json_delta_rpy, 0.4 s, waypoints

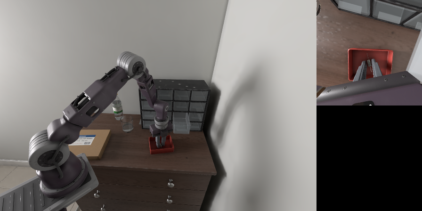R 532 2 841, 2 5 -100, 95 -31 0, 20. Camera 170 -392 1411, 57 65 -51, 75 -66 0

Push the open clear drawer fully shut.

{"arm": {"position": {"x": 5.0, "y": -26.9, "z": 86.4}, "rotation": {"roll": 8.9, "pitch": -4.0, "yaw": -7.5}}}
